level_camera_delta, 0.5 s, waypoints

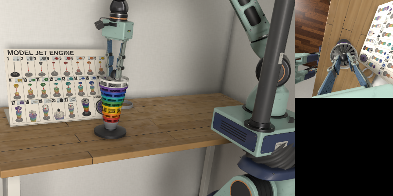R -91 297 1246, -1 100 0, -86 -1 50, 26. Base. Camera 1300, 3 30 95, 100 -10 0

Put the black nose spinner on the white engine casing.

R499501500500556500474 B500500500
